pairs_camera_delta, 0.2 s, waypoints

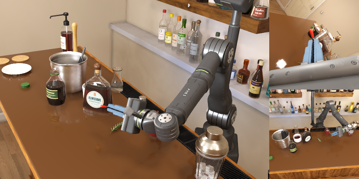R -79 65 1141, -80 -23 56, 23 -97 -7, 4. Camera 747, 4 -90 -44

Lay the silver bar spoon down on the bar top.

position x=+5 y=+10 z=-7 rotation rx=-12.8 ry=-4.4 rz=-15.2 grip=-4
